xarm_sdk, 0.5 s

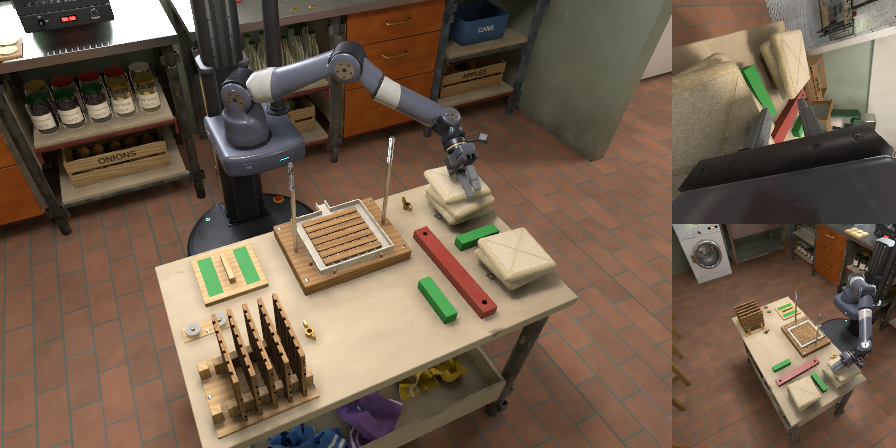R 650 487 133, 88 -9 -47, 47 -4 88, 39. Base. Camera 1467 -333 1055, -64 31 -70, 42 91 1
arm.set_servo_cartesian([650.1, 487.0, 133.3, 117.9, 0.2, 84.1])
arm.set_gripper_position(301)
base.move(0.0, 0.0, 0.0)

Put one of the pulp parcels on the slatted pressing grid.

arm.set_servo_cartesian([613.4, 490.2, 155.2, 116.3, 0.6, 84.1])
arm.set_gripper_position(306)
base.move(0.2, 0.2, 0.0)
